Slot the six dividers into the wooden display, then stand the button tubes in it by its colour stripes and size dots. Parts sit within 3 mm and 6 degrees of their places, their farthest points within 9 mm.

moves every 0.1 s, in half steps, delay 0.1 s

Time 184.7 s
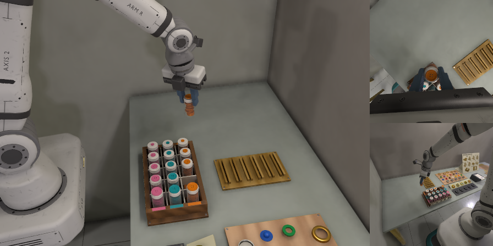C538 R497633442510598519589500454030e425517399

R497500383500512500500
R497500383498512500500
R497502385498512500500
R498512391498512500500
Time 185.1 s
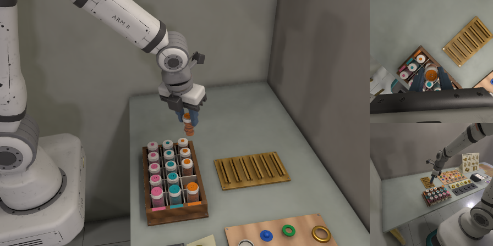C538 R497633422512598519585500447030e421515393

R498530401498512500500
R500564431498510500500
R501592464
R502590488
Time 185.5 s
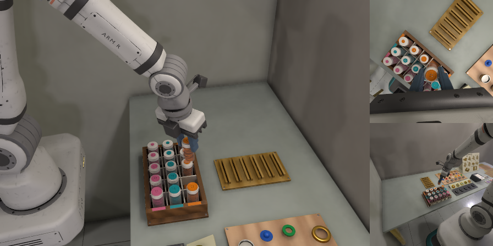C538 R496639403513598517580500441030e423516389

R501566496
R500532498
hold
hold
